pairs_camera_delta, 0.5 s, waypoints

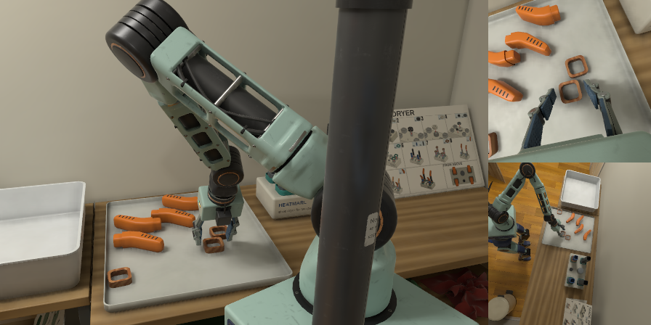R -77 188 1095, -15 64 75, 96 -9 26, 69. Base. Camera 608, 1 -94 -35

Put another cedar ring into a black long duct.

position x=+0 y=+12 z=+4 rotation rx=+0.5 ry=-0.1 rz=+0.1 | base forward=+0 left=+0 turn_left=+0.0
